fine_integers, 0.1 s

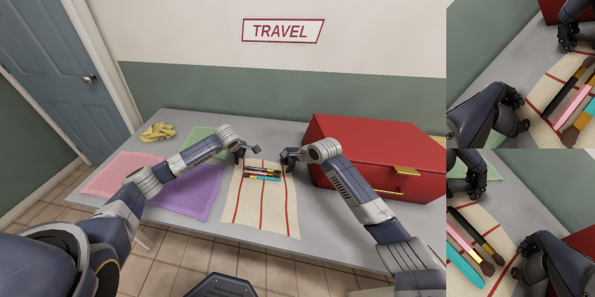R 603 -173 817, 0 0 -100, 97 26 0, 30, tips 15 24 125, 21 70 126, 3 69 126, -13 70 122, -28 72 109. L 607 39 816, -1 0 -100, -97 26 1, 31, tips 15 -24 124, 21 -69 125, 4 -69 125, -12 -69 122, -27 -71 109. Base. Head 12 43. Camera 116 16 1336, 72 15 -68, 20 -98 0
60295,-17316,81724,19157,24893,-7,3036,1519,2415,12453,2148,6966,12588,350,6938,12576,-1260,6995,12173,-2751,7170,10948,60741,3901,81633,19081,-24884,-64,3054,1453,-2366,12435,2106,-6920,12532,359,-6920,12508,-1224,-6948,12184,-2714,-7134,10936,0,0,0,2018,7438

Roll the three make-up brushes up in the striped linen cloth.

60275,-17276,81646,19141,24885,-38,3047,1534,2406,12452,2145,6970,12586,353,6943,12573,-1257,7000,12170,-2752,7138,10948,60744,3906,81574,19087,-24890,-65,3055,1464,-2310,12434,2103,-6927,12530,355,-6927,12504,-1221,-6954,12180,-2709,-7152,10937,-21,7,-2,2018,7438
